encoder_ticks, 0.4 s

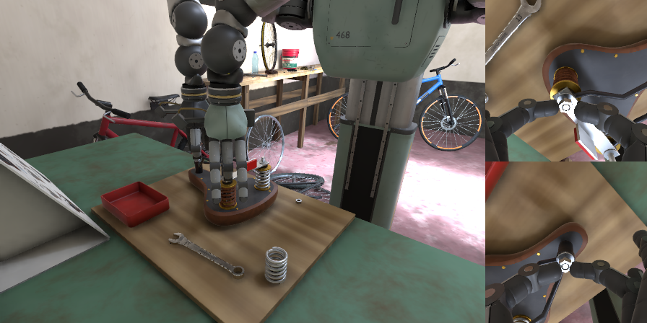R joints 109 50 -126 118 -66 1 -71, 455 -271 93, 1 0 -100, -70 -71 -1, 7, tips 0 -14 129, 23 77 145, 0 11 131, -23 78 145. L joints 109 -12 -124 76 -56 27 -133, 525 -102 120, -1 -1 -100, -69 -72 1, 14, tips 0 17 128, 23 -91 138, 0 -15 131, -23 -91 138. Torso joints 763. Base. Camera 891 248 368, -70 -59 -40, -65 76 0
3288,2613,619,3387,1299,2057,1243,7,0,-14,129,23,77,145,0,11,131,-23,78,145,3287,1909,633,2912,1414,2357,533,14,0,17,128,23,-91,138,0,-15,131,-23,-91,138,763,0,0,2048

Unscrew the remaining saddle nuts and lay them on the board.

3288,2613,619,3387,1299,2057,1242,0,0,-7,125,23,77,145,0,1,126,-23,77,145,3329,1887,567,2934,1505,2397,236,0,0,14,128,23,-102,130,0,-9,129,-23,-102,130,763,0,0,2048
